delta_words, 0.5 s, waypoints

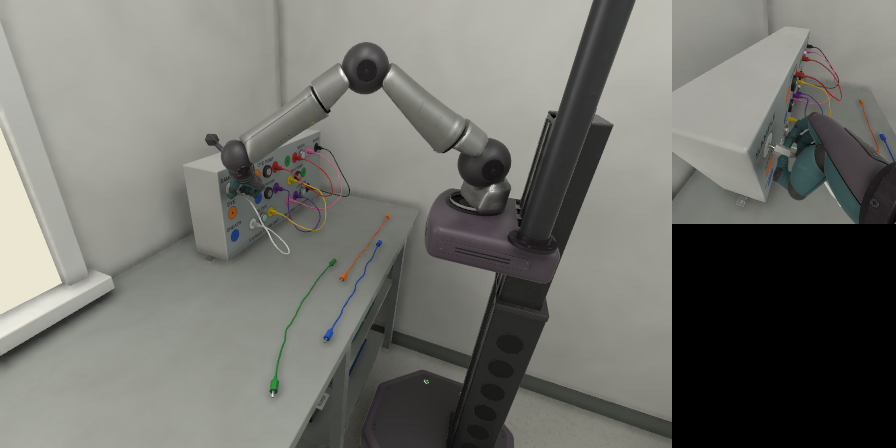R -281 400 951, -47 85 24, 45 0 89, 2, tips 18 35 105, 19 58 107, 7 45 62, -10 43 55, -22 43 50. Base. Camera 1455, 2 45 89, 100 -4 0

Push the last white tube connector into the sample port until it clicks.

R left 8 up 10 away 3 tipaway 0 close 2t504522486i505478484m500500501r500500501l500499501
